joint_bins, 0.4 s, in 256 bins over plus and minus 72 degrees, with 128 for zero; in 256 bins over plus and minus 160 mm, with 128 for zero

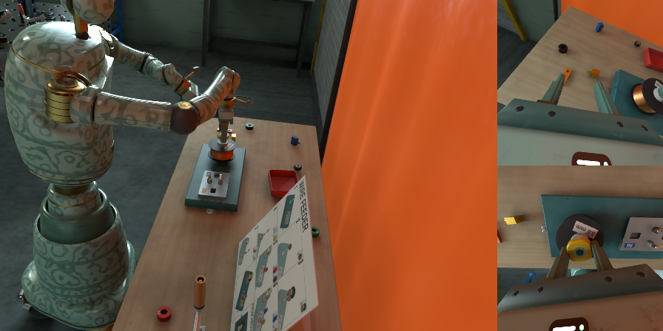R joints 93 9 -83 76 120 -116 -79, 539 -13 124, 0 0 -100, 6 -100 0, 42. L joints 52 52 -59 137 47 -104 -77, 504 206 128, 79 0 -61, 1 -100 1, 56. Torso joints 271. Base. Camera 384 -1374 886, 16 83 -54, 99 -13 9

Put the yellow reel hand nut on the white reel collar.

133 128 119 128 130 137 163 73 128 128 128 128 128 128 128 129 129 128 128 128
